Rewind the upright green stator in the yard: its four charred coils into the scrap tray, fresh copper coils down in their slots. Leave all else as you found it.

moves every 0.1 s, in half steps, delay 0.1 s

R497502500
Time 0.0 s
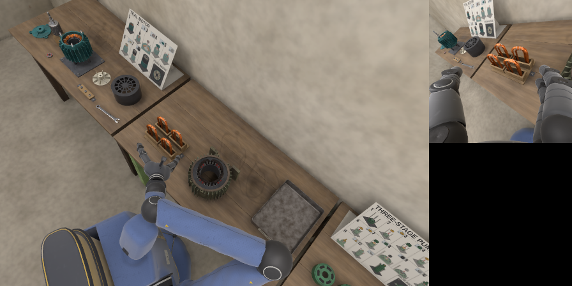C562 R454781383490552585589543484152t500408677i515590678m485590678e561730270

R497500500
R499492501e500492500
R499484501e500482500
R497476500e501474501
R497468500e501466501
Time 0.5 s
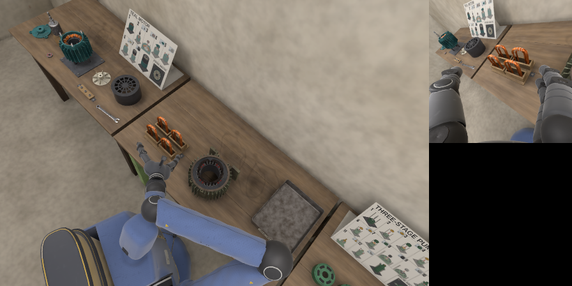C562 R454779383490552585589543484152t500408677i515590678m485590678e561727270

R497460500e500458500
R499452501e499454499
R497446500e499454496
R497452500e500458497
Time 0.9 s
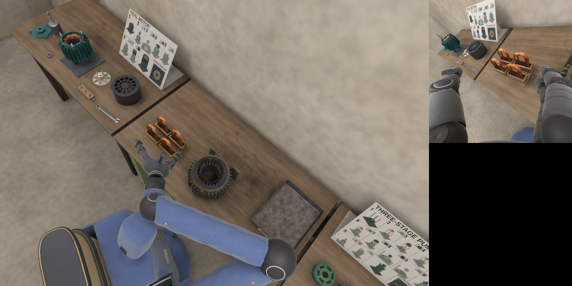C562 R454769383490552585589543484152t500408677i515590678m485590678e561718270

R497458500e500458500
R499460501e500458500
R497460500e500458500
R497458500e500458500
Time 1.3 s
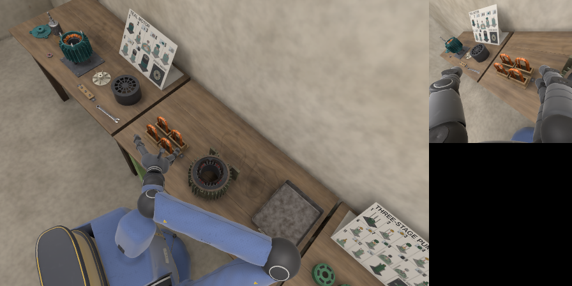C562 R454760383490552585589543484152t500408677i515590678m485590678e561709269

R497460500e501458501
R499460501e501458501
R496460501e501456501
R496458501e500456500
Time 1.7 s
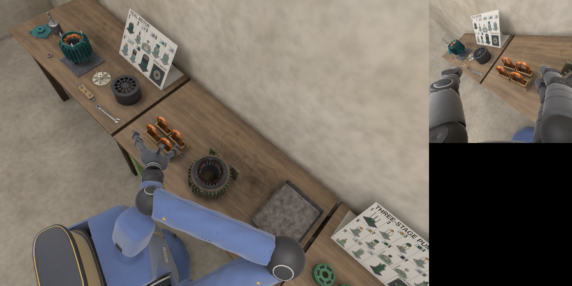C562 R454751383490552585589543484152t500408677i515590678m485590678e561700270

R497458500e500456500
R499456501e500456500
R497458500e501458501
R497458500e500458500
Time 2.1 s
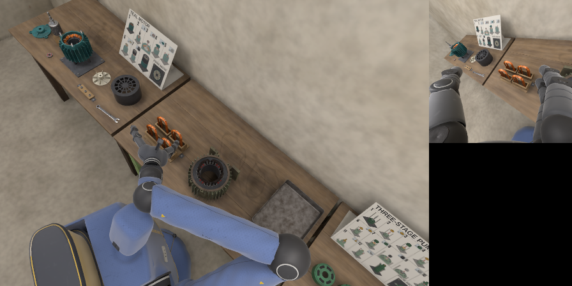C562 R454741384490552585589543484152t500408677i515590678m485590678e561691270

R497460500e500458500
R497458500e500456500
R497456500e500456500
R497460500e500456500
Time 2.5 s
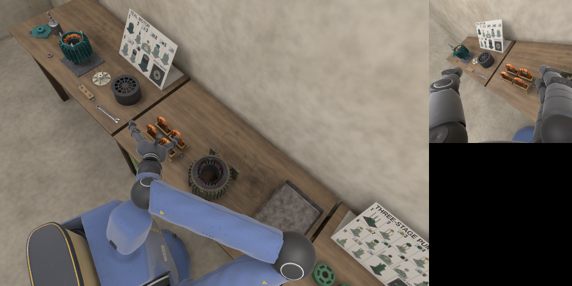C562 R454732383490552585589543484152t500408677i515590678m485590678e561682270

R497458503e500456500
R497458503e501456501
R497456500e501456501
R497456500e500456500
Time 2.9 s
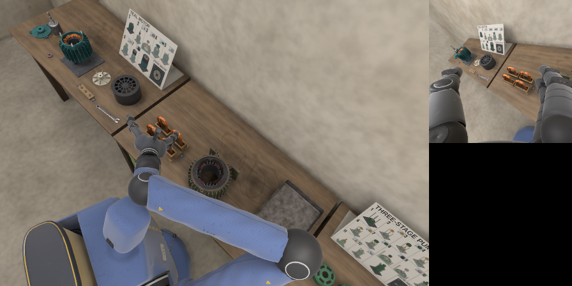C562 R454723384490552585589543484152t500408677i515590678m485590678e561672270

R497458500e500456500
R497458500e500456500
R497458500e501456501
R496462501e501456501
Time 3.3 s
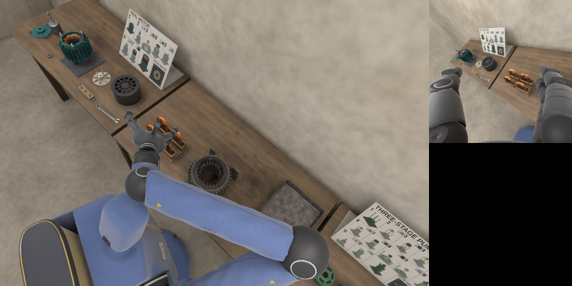C562 R454713383490552585589543484152t500408677i515590678m485590678e561663270

R496468501e501458504
R497476500e501468504
R497486500e501482501
hold
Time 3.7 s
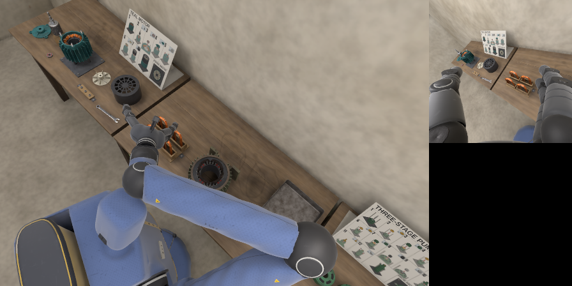C562 R454708383490552585589543484152t500408677i515590678m485590678e561656270

hold
hold
hold
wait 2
B497503500
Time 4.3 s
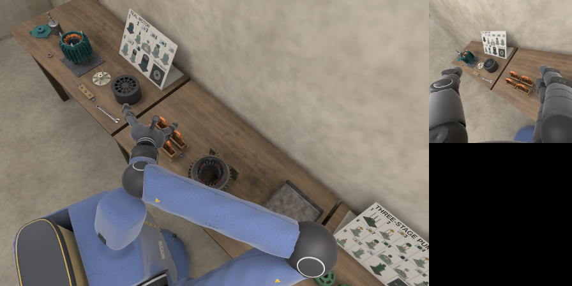C562 R454707383490552585589543484152t500408677i515590678m485590678e561656270

B492509500
B486516500
B480522500
B474528500
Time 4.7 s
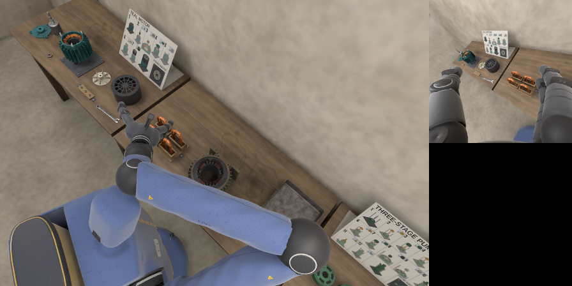C562 R447707386490552585589543484152t500408677i515590678m485590678e554656273

B469535500
B465540500
B461544500
B457548500
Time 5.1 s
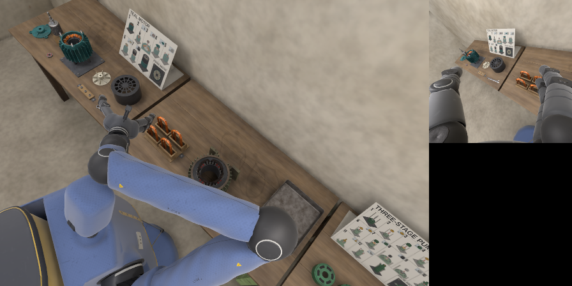C562 R424707394490552585589543484152t500408677i515590678m485590678e534656280

B453551500
B452553500
B452554500
B450556500
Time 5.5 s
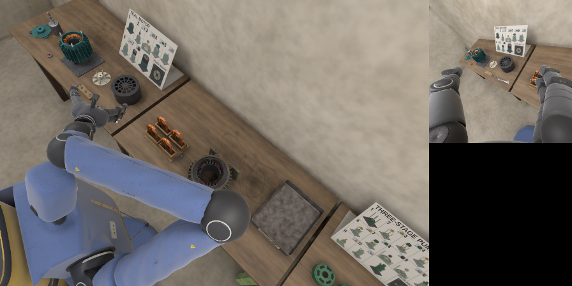C562 R399707403490552585589543484152t500408677i515590678m485590678e506656290

B451554500
R497500500 B453553500
B454552500
B457548500
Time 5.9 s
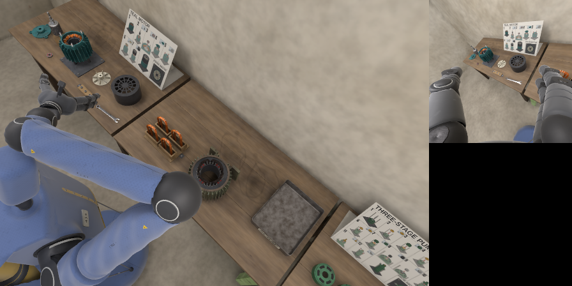C562 R371707413490552585589543484152t500408677i515590678m485590678e479656300

B460544500
B464539500
B469534500
B474529500
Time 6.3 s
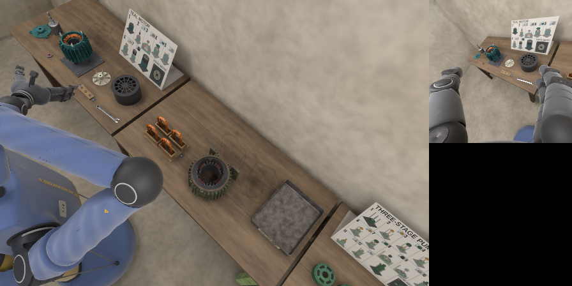C562 R350707421490552585589543484152t500408677i515590678m485590678e457656308

B480523500
B486516500
B492509500
hold
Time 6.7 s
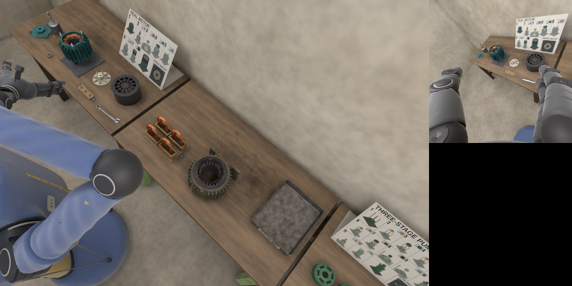C562 R341707424490552585589543484152t500408677i515590678m485590678e448656311

hold
hold
hold
hold
E493502
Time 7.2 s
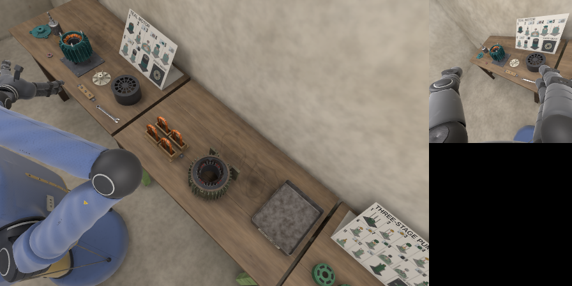C562 R341707424490552585589543484152t500408677i515590678m485590678e448656311

E470508
E439516
E412523
E403526
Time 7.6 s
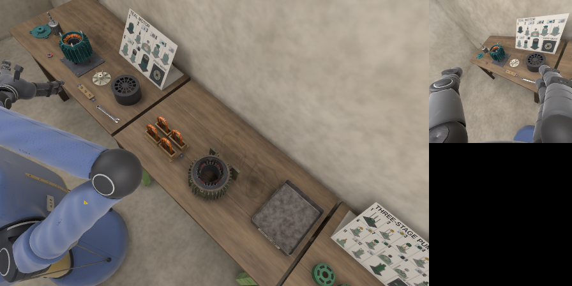C562 R341707424490552585589543484152t500408677i515590678m485590678e448656311

E417522
hold
hold
hold
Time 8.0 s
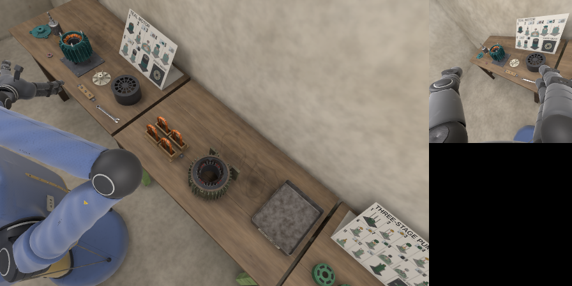C562 R341707424490552585589543484152t500408677i515590678m485590678e448656311

hold
hold
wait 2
R511506500499502504500t500506500i500494500m500494500
R527510497497504509500t500512500i500488500m500488500
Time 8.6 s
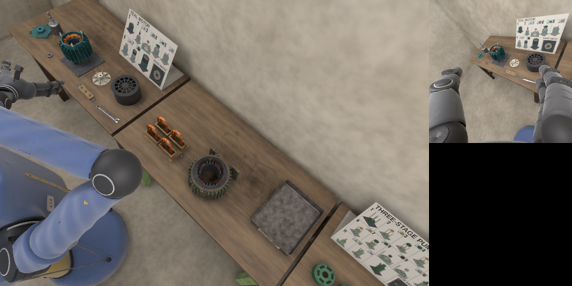C562 R342707424490553585588543483152t500410677i515588678m485588678e449657311

R544516495495504515500t500511500i500489500m500489500
R560522494493506519500t500509499i500490499m500490499
R580528491491510524500t500507499i500490499m500490499
R591532489489512530500t500506500i500489500m500489500
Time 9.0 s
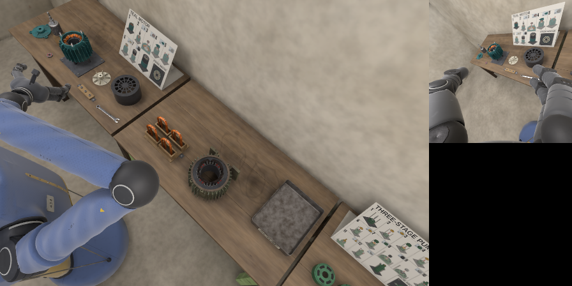C562 R355712423487555583581554477127t500424677i515573678m485573678e462669305

R601534486486512531500t500506500i500488500m500488500
R605538487486512533500t500507500i500488500m500488500
R603536487486512531500t500508500i500488500m500488500
R602538484486512531500t500508500i500488500m500488500e565600426
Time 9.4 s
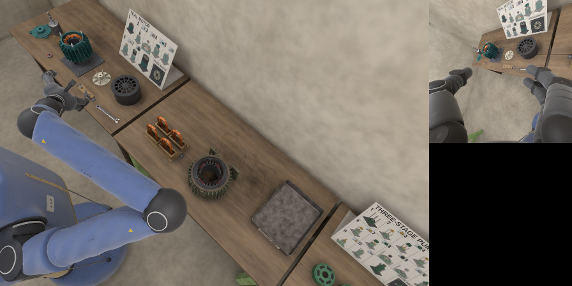C562 R376719420481559579564569465104t500432677i515558678m485558678e480690293

R602536484486512531500t500509500i500488500m500488500e556596423
R602538484486514531500t500509500i500488500m500488500
R602538482484514532500t500509500i500488500m500488500
R599538479484514532500t500509500i500488500m500488500
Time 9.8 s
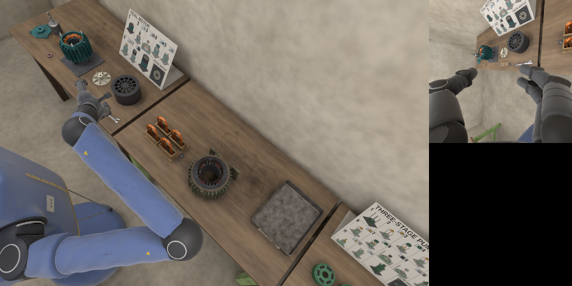C562 R398727416474561575542577452079t500443677i515544678m485544678e490710277

R598538476483514530500t500510500i500488500m500488500
R599542474483514530500t500512500i500488500m500488500
R598542470481514529500t500512500i500488500m500488500
R597542467481514527500t500512500i500488500m500488500
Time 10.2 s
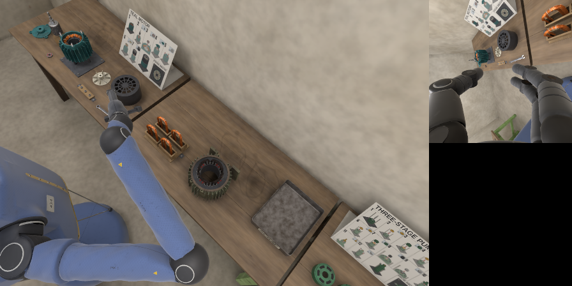C562 R419735410467563570519577439051t500456677i515529678m485529678e494726263

R593538466481514527500t500512500i500495500m500495500e503546435
R595542462479516528500t500512500i500495500m500495500e500540436
R592542459480516527500t500512500i500497500m500497500
R592542459480516527500t500502499
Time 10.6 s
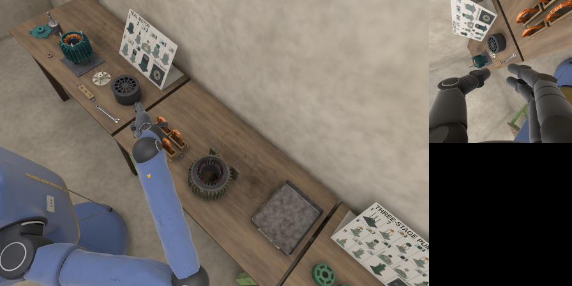C562 R439744402461565565497570428028t500471677i515522678m485522678e495735250

R590542456478516526500t500507498i500492498m500492498
R589542454478516524500t500503500i500499500m500499500
R588544451477516523500t500508499i500496499m500496499
R586544451477514523500t500500501i500503501m500503501
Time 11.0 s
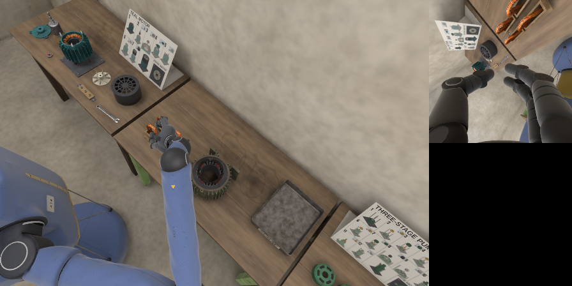C562 R458752392456567560476556420019t500477676i515518677m485518677e494741240

R585544448477514523500t500501500i500500499m500500499e491500467
R584544445477516523500t500500501i500503501m500503501e485478458
R585542444475516521500e483456460
R584542445475516521500i500502501m500502501e484452469
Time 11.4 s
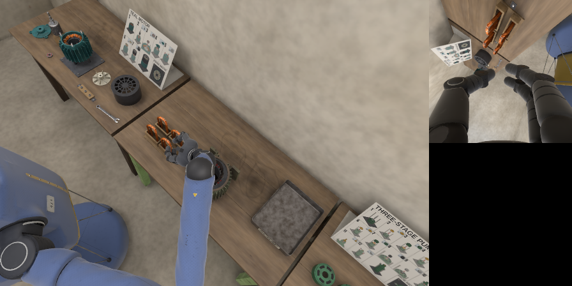C562 R476761380450568554459537416019t500478676i515520678m485520678e491738232

R583546443475516521500e483446477
R581548442475516521500e483440483
R576548443474514518500e486438493
R573554446477514517500e487440502
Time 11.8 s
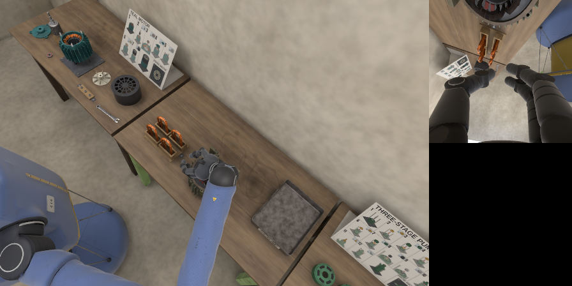C562 R493771368444568548446515417020t500478677i515520678m485520678e488728228

R561558454480512514500e491452507
R547556464484510509500e498478512
R526546482490506505500e504500512
R509534493
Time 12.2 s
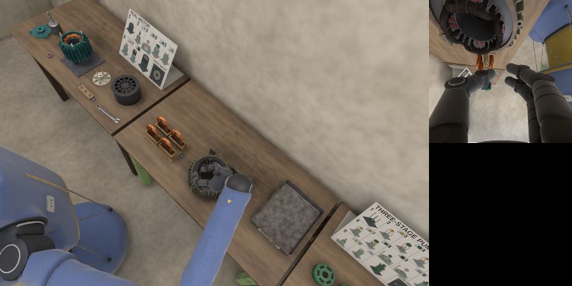C562 R504782360441568545440501420020t500478677i515520678m485520678e487723229

R501518498498500499500
hold
hold
hold
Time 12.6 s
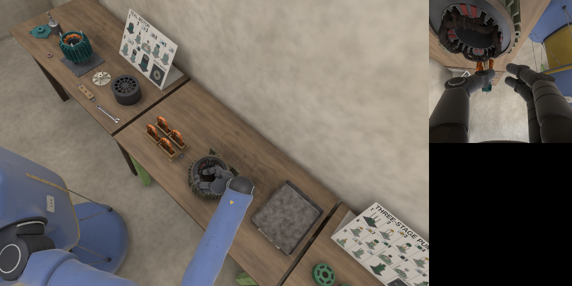C562 R505785359441568544440500420020t500478677i515520678m485520678e487723229

hold
R495498502
R494498504
hold
R496500501
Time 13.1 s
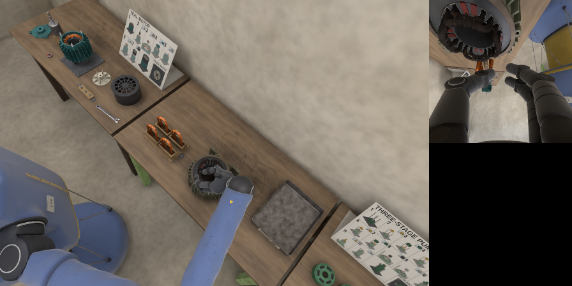C562 R504784360442568544440500420020t500478677i515520678m485520678e487723230

R496500501
hold
hold
R502510501
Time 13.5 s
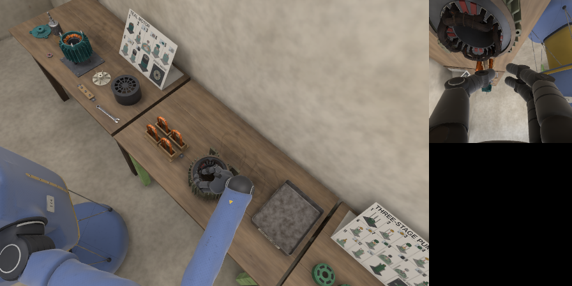C562 R504784360442568544440500420020t500478677i515520678m485520678e487723229

R506522500
R513538500
R516550502
R513554500498500499500
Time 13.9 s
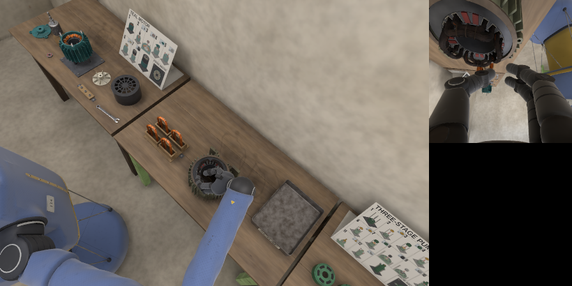C562 R507793360441568544440500420020t500478677i515520678m485520678e489726231

R506550500
R500540500
R498532499
R497516501
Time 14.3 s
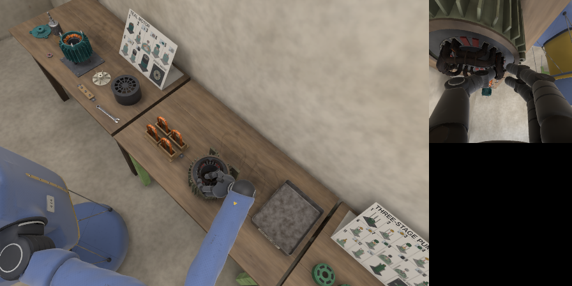C562 R508800360441568544440499420020t500478677i515520678m485520678e490730232

hold
hold
Rt500503500i500497500m500496500
Rt500505500i500495500m500495500
Rt500505500m500495500
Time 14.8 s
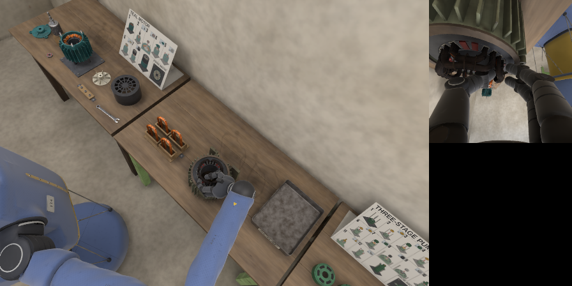C562 R508801360442568544440499420016t500480677i515518678m485519678e490730232

Rt500505500i500495500m500494500
Rt500505500i500495500m500494500
Rt500500499i500495500m500499500
Rt500507497i500496498m500495497
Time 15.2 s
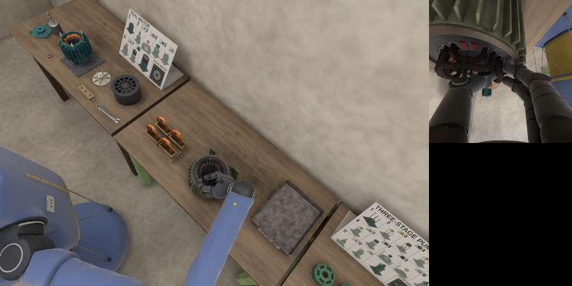C562 R508801360442568544440500420008t500483677i515514679m485514679e490730232

Rt500515494i500491496m500489495
Rt500522490i500486493m500484493
hold
Ri500485493m500484493
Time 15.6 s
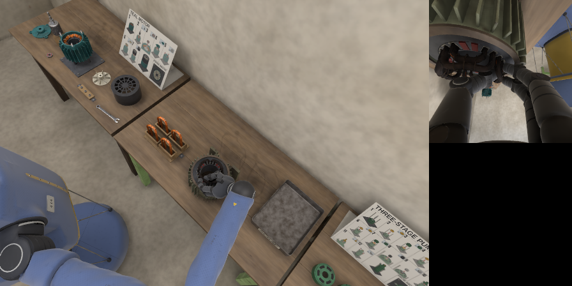C562 R508801360442568544440500420005t500486676i515513678m485514678e490730232

Rt500519491
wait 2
R498490499
R498476499
R497454501
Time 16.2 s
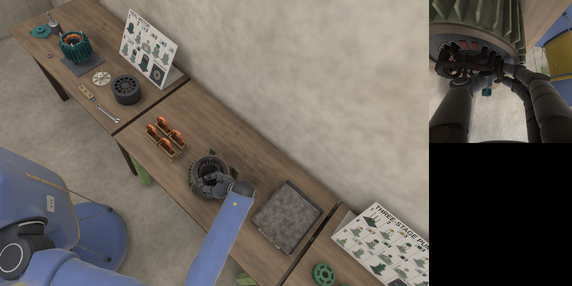C562 R508799360442568544440500420005t500486676i515513678m485513678e490729232

R497436501
R496422501e492458505
R496418501e486440508
R497410501e481424510
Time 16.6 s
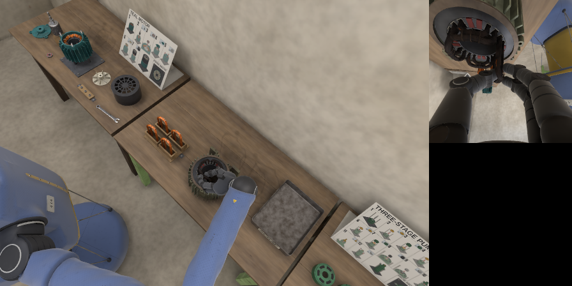C562 R508785360442568544440500420005t500486676i515513678m485513678e488721232

R500404500e477418511
R510414497500504500500e476428506
R527432491500510500500e483452500
R555458484500518500500e491484490
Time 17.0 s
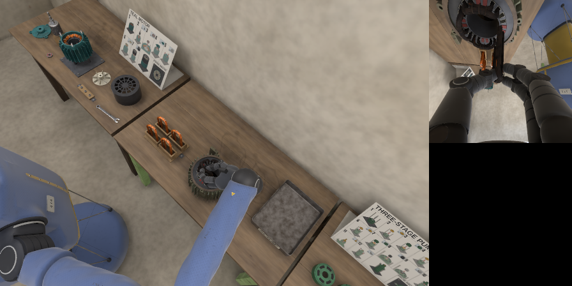C562 R512766359444568547436500423005t500486676i515513678m485513678e483707233

R580476478500526500500
R597496474500532500500
R599504472500534500500
R599512472501536498500
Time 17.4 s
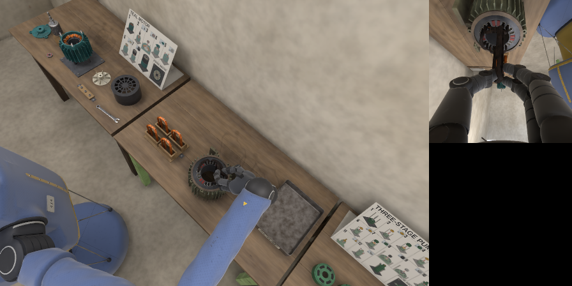C562 R533765353455568558421499439005t500486676i515513678m485513678e483709230

R601512473501536498500
R602514471501536498500
R601512473501536498500
R601512475501536498500
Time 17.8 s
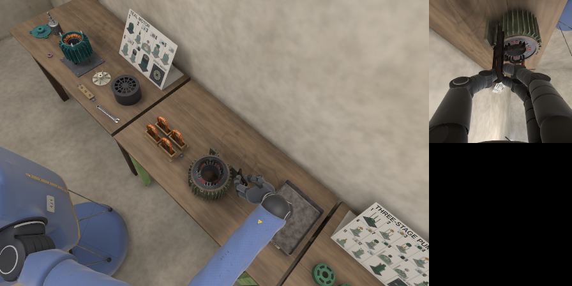C562 R555768348471568567408499461005t500486676i515513678m485513678e484716227

R601512473501536498500
R601512473501538498500
R601512473501538498500
R601512475501536498500
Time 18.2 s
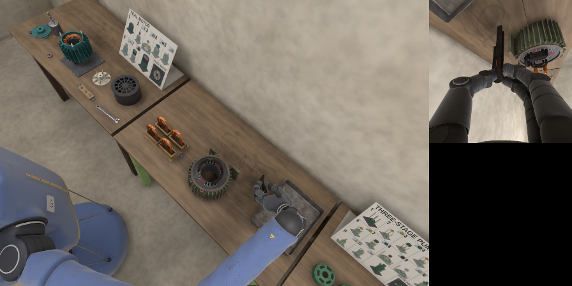C562 R574770343486568572402499482005t500486676i515513678m485513678e486721227

R603512476501536498500
R601512475501538498500
R601512475501538498500
R603512476501538498500
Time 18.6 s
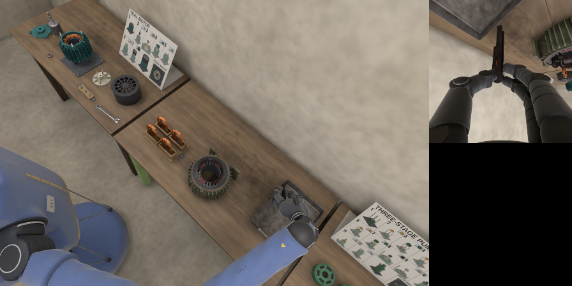C562 R596773337504568573400499507005t500486676i515513678m485513678e488725230

R602512478499536497500
R601512475499536497500
R597512478499536497500
R589510479501534498500
